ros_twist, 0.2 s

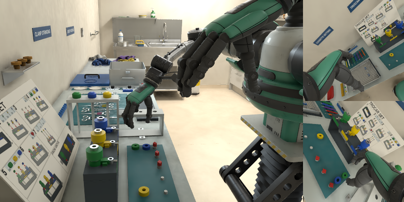R 423 -177 122, 0 0 -100, 87 49 0, 57, tips 15 11 125, 24 83 125, 6 83 125, -10 41 66, -21 40 59. L 324 275 378, 0 0 -100, -100 0 0, 96, tips 15 12 123, 21 -106 124, 4 -106 125, -13 -107 122, -28 -104 102. Base. Camera 476 653 483, -11 -94 -32, -99 11 2

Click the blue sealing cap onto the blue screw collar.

right_twist: {linear: {x: -0.059, y: -0.029, z: -0.069}, angular: {x: 0.00, y: 0.00, z: 1.07}}
right_gripper: {position: 0.057}
right_thumb: {thumb_x: 0.000, thumb_y: 0.000, thumb_z: 0.000}
right_index: {index_x: 0.000, index_y: 0.000, index_z: 0.000}
right_middle: {middle_x: 0.000, middle_y: 0.000, middle_z: 0.000}
right_ring: {ring_x: 0.000, ring_y: 0.000, ring_z: 0.000}
right_little: {little_x: 0.000, little_y: 0.000, little_z: 0.000}
left_twist: {linear: {x: 0.000, y: 0.000, z: 0.000}, angular: {x: 0.00, y: 0.00, z: 0.00}}
left_gripper: {position: 0.096}
left_thumb: {thumb_x: 0.000, thumb_y: 0.000, thumb_z: 0.000}
left_index: {index_x: 0.000, index_y: 0.000, index_z: 0.000}
left_middle: {middle_x: 0.000, middle_y: 0.000, middle_z: 0.000}
left_ring: {ring_x: 0.000, ring_y: 0.000, ring_z: 0.000}
left_little: {little_x: 0.000, little_y: 0.000, little_z: 0.000}
cmd_vel: {linear: {x: 0.000, y: 0.000}, angular: {z: 0.00}}
